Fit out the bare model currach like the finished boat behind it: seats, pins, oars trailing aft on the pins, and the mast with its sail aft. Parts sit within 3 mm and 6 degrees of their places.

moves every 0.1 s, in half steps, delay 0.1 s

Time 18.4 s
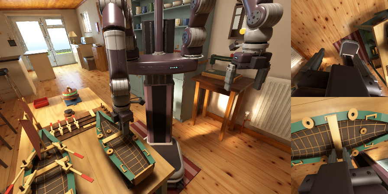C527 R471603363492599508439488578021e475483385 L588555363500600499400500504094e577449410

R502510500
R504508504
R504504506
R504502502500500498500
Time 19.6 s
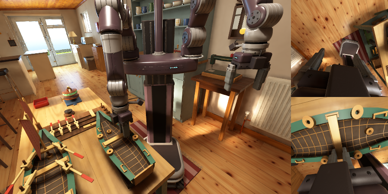C527 R472606363500600499438500578032e472483385 L588555363500600499400500504094e577449410

hold
hold
hold
hold
R500492502
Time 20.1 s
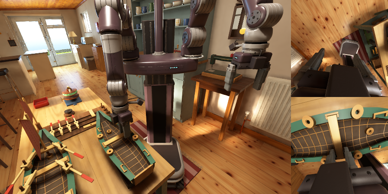C527 R472606363500600499438501578032e472483385 L588555363500600499400500504094e577449410

R498480504
R495460508500504500500
R489446513500508500500
R474446530502516500500
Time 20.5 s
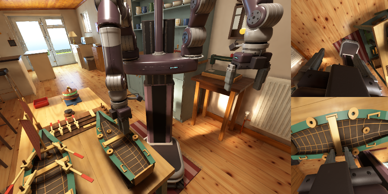C527 R471598364500600499440501580032e471475389 L588555363500600499400500504094e577449410

R457456547502526500503
R439474566500538500500
R426490581500548500500
R420498589502554500500
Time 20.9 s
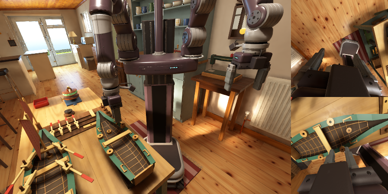C527 R458591377500600499463501593035e461467396 L588555363500600499400500504094e577449410

R418502593502558500500
R418504593502560500500
R418504593500560500500
R418502593500560500500
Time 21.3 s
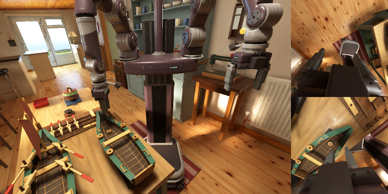C527 R440591396500600500506500600035e445465406 L588555363500600499400500504094e577449410

R418504593500558500500
R420512593500556500500e427500575 Le496496504
R420522593500556500500e427510573
R420538593500556500500e425526573 Le498496506
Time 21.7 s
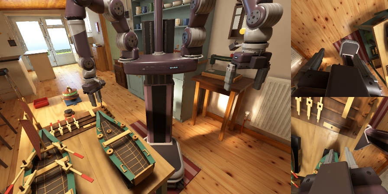C527 R421592415500600500546500589035e430467422 L588555363500600499400500504094e577449410

R422554591500552500500e423542573 Le498494504
R426570587500548502500e425558569 Le500492504
R432578580500542502500
R448576563500530502500
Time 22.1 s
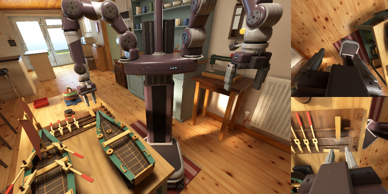C527 R404605433501600500574499567035e414480436 L588555363500600499400500504094e577449410

R463566546500520502500
R480548527500512502500
R493532512
R500518502e504508502 Le498494506
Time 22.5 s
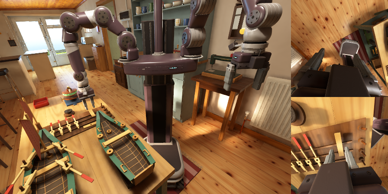C527 R399615439500600500580500560035e407490441 L588555363500600499400500504094e577449410

hold
hold
hold
hold
R502502502
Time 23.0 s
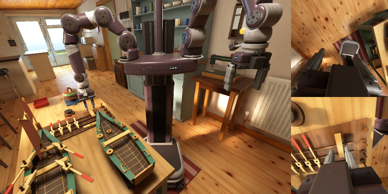C527 R399616439500600500580500560035e408490441 L588555363500600499400500504094e577449410

hold
R502504502
R502508502500502500500
R502516504
R500526504e486514499 Le498496506
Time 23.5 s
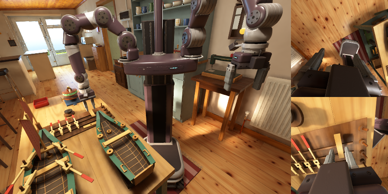C527 R399618439500600500581500559035e407492441 L588555363500600499400500504094e577449410

R502532502e482520499
R502534500e486522499
R500528500e490518499
R500520500
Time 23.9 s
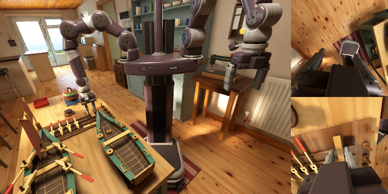C527 R399624439500600500581500559035e404498441 L588555363500600499400500504094e577449410

R502510502
hold
R502502502
hold
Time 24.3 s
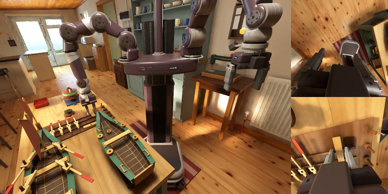C527 R399625440500600500581500559035e403499441 L588555363500600499400500504094e577449410

R500502500500500500481
hold
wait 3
R502500502500500500493
hold
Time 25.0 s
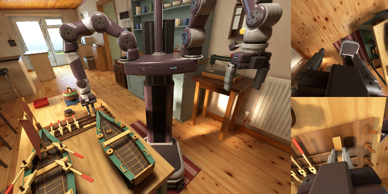C527 R399625439500600500581500559021e403499441 L588555363500600499400500504094e577449410

R502502500500500500504
R502502500
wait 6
R502500500
hold
hold
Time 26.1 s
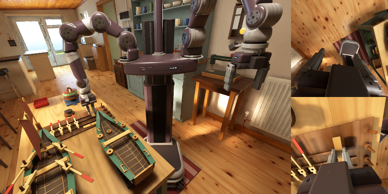C527 R399625439500600500581500559021e404499440 L588555363500600499400500504094e577449410

hold
R502494502
R504482500
R515462491500496500500
R525444480500490500500
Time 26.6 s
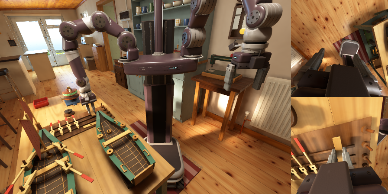C527 R400621438500600500580500560021e405495440 L588555363500600499400500504094e577449410

R545434463500480500500
R562428450498472500500
R576426437498464500500
R589426432500456498500
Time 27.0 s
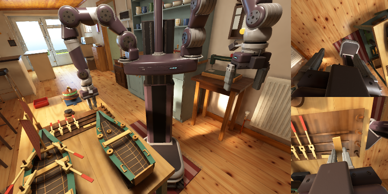C527 R412605428499600500567501574021e416479430 L588555363500600499400500504094e577449410

R597428430500450498500
R597432430500446498500
R591448428500442498500
R587464426500442498500e604460469 Le500494504
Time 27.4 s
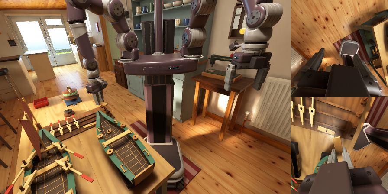C527 R432591412499600500534500594021e436465416 L588555363500600499400500504094e577449410

R582482419498442496500e596478470
R578492415500444498500e583486458 Le500498504
R572496411500448500500e575492457
R569498406498452500500e572498469
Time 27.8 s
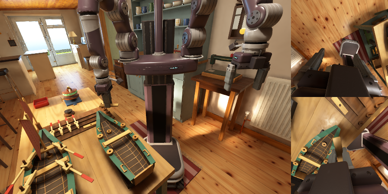C527 R450588395500600500494500600021e454463406 L588555363500600499400500504094e577449410

R567500404496458498500e562502472
R567502402494462496500e552508469
R561502396492464495500
R557502394492468497500
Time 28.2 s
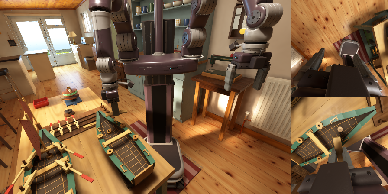C527 R464588374501600498466502594021e466466399 L588555363500600499400500504094e577449410

R554502391492474497500
R550502389492476497500
R548504387490478495500
R548512389490480495500
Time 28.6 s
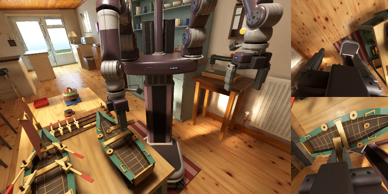C527 R475588351504600494450507586021e473473391 L588555363500600499400500504094e577449410

R547526397490482497500
R542540409492484499500
R533550428494488500500
R523554449494492498500
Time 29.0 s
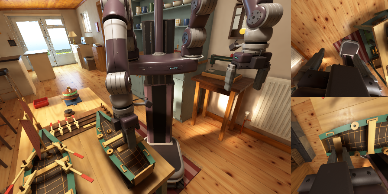C527 R484596332505599491440511579021e478486383 L588555363500600499400500504094e577449410

R512542473
R505526490
R502514498
hold
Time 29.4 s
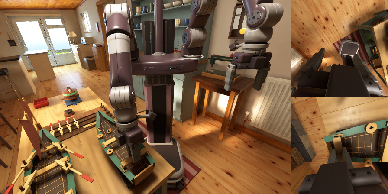C527 R486602328506599489439513578021e479493380 L588555363500600499400500504094e577449410

hold
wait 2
R498502502
R496502504
hold
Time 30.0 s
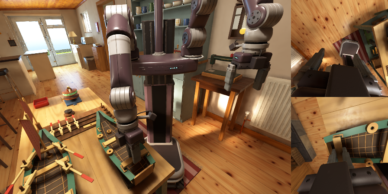C527 R486602328506599489439513578021e478493380 L588555363500600499400500504094e577449410

hold
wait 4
R500506502500498502500
R500510502
R500512502
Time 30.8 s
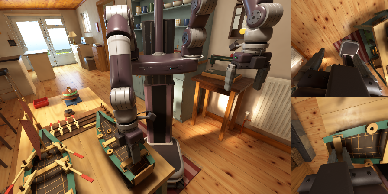C527 R486603328506599489438512578021e479494380 L588555363500600499400500504094e577449410

R500512502
R504508504
R506504506
R501502508500500498500
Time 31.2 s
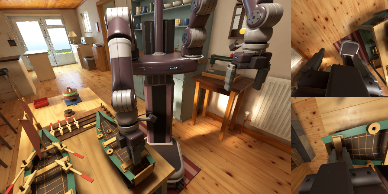C527 R487605328505599489438512578021e479495380 L588555363500600499400500504094e577449410

R497504508502500498500
R497506508508500501500
R500506504512500507500
R500506502513500509500
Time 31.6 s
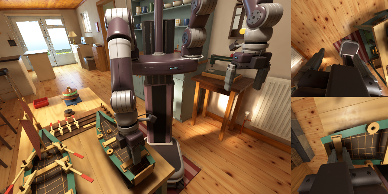C527 R486605329504600494438508578021e479497379 L588555363500600499400500504094e577449410

R500506502511500509500
R500504500508500507500
R500504500502500502511
R500502500500500500500
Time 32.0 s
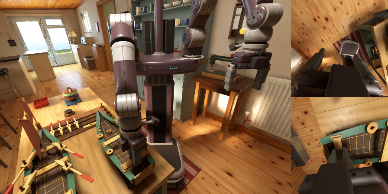C527 R486606329499600499438500579023e481500378 L588555363500600499400500504094e577449410

R498502502
hold
hold
hold
R500492502
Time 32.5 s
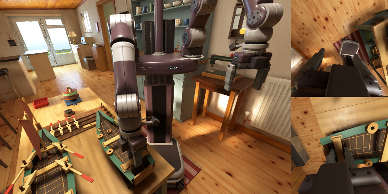C527 R486606329499600500438500579032e481500378 L588555363500600499400500504094e577449410

R498478504
R488460505
R475446510502498500500
R451444519504494502500
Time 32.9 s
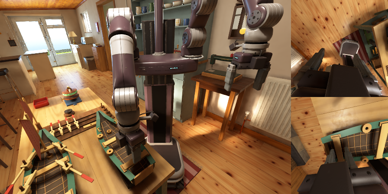C527 R484598330499600500438500578032e479493380 L588555363500600499400500504094e577449410

R428454529506492502503
R401472535508490503500
R385490538508490505500
R379498542508490505500
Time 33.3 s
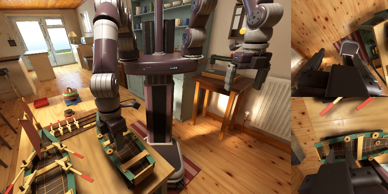C527 R464591336497600504433495574035e468485383 L588555363500600499400500504094e577449410

R381502546510490505500
R388502553510488505500
R398502561510488505500
R407500570508488505500
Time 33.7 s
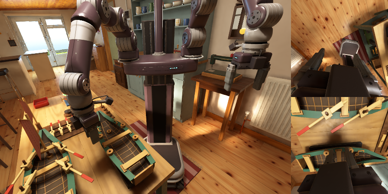C527 R440591346494599510427489567035e455483386 L588555363500600499400500504094e577449410

R414500580510488505500
R426502589510488505500
R435504598508490505500
R447510605506498504500
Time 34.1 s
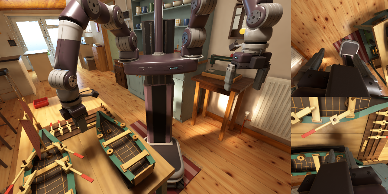C527 R423591364491598515422484560035e445479393 L588555363500600499400500504094e577449410

R456522613506506506500
R464540622504516506500
R469556624500526506500
R474570618498530506500
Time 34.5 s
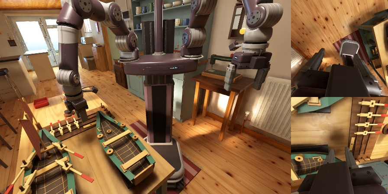C527 R414598389489598517430480568035e436479401 L588555363500600499400500504094e577449410

R475578607498530506500
R480574583498526506500
R486564559498520506500
R494546534498512504500
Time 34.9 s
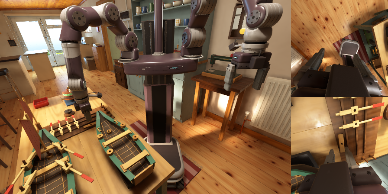C527 R409613407489598517444479580035e428491409 L588555363500600499400500504094e577449410

R499530514
R500516504
hold
hold
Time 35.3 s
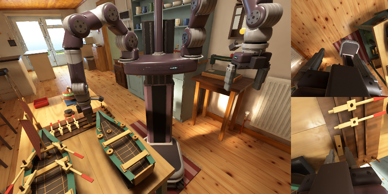C527 R409617408489598517446479582035e427494410 L588555363500600499400500504094e577449410

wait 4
R502502500
hold
R502502502
hold
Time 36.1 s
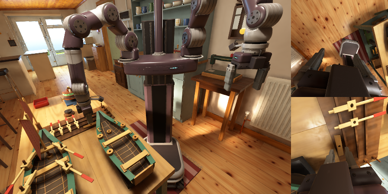C527 R409617408489598517446479582035e427494410 L588555363500600499400500504094e577449410

hold
R500506502
R500512502500502502500
R498522504
R498530506
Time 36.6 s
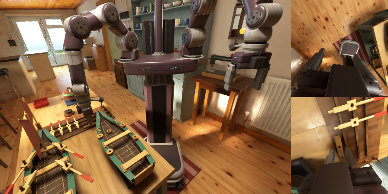C527 R409620409488598517447479582035e427497410 L588555363500600499400500504094e577449410

R497534508
R497532508
R498524506
R500514504
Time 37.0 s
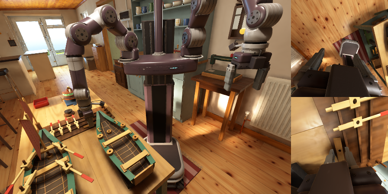C527 R408626410488598517447479582035e426503411 L588555363500600499400500504094e577449410

R500508502
hold
hold
R502502502500498500481
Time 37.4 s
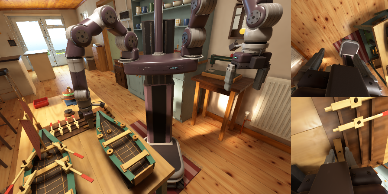C527 R408627410488598517447479582035e426504411 L588555363500600499400500504094e577449410

hold
hold
hold
hold
R500500502500502500492
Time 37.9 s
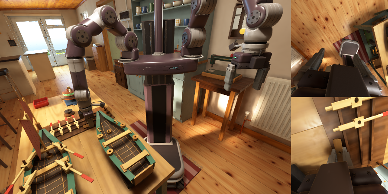C527 R408627410488598517446479582021e426504411 L588555363500600499400500504094e577449410

hold
hold
R502502502500498500504
hold
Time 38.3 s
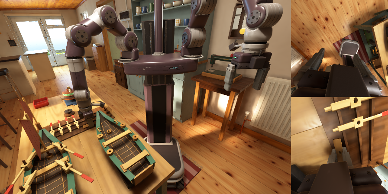C527 R408627410488598517447479582021e426504411 L588555363500600499400500504094e577449410

R500502500
hold
hold
R502492502
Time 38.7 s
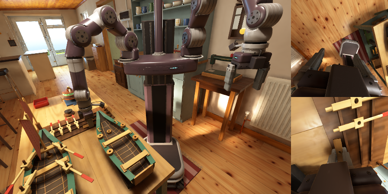C527 R408627410488598517446479582021e426504411 L588555363500600499400500504094e577449410

R502478502
R504460500
R504442500
R504430500500500500500
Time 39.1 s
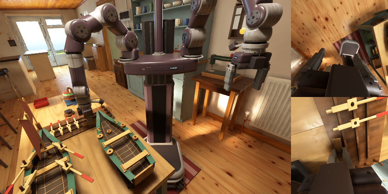C527 R408618409488598517446479582021e427495411 L588555363500600499400500504094e577449410

R504424498500498500500e506416500 Le500498504
R506422498
R508422495
R521424485502498500500
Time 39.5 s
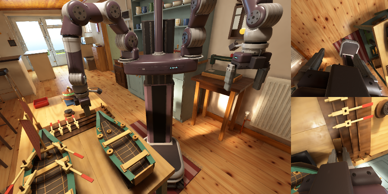C527 R409601408487598517446479581021e430479412 L588555363500600499400500504094e577449410

R538428473504496500500
R561444456504496502500
R578462441504496502500
R589482432506496504500
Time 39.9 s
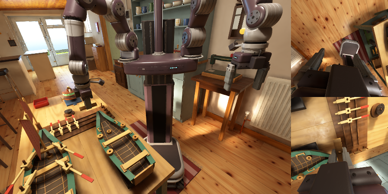C527 R421588399484597519444476579021e443468408 L588555363500600499400500504094e577449410

R593502430506496504500
R589524432504496502500
R582540437502496502500
R566552450502498502500
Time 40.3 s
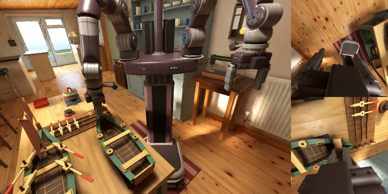C527 R440591384480595522442470576021e458473397 L588555363500600499400500504094e577449410

R549556463
R527546480500498500500
R511530493
R502516500
